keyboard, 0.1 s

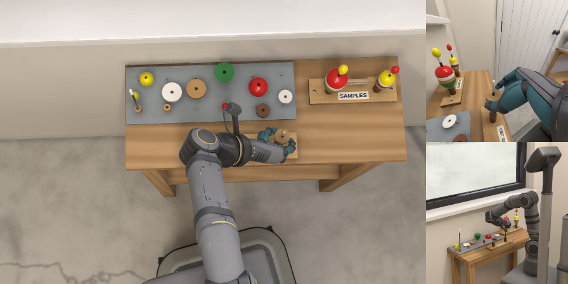R 137 1199 242, 41 74 54, 82 -4 -56, 17, tips 12 18 104, 13 58 105, 5 37 56. Camera 1318, -1 98 19, 100 1 0

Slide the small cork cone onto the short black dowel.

> d1 f10 x15
